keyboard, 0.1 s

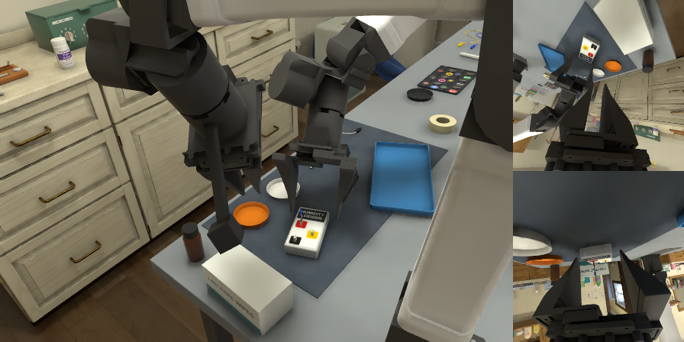R 56 438 496, -25 71 -66, 94 2 -33, 69. L -34 297 383, 23 84 50, -97 17 15, 18. Camera 464, -5 58 81, 100 9 0

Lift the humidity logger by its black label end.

R> f3 s2
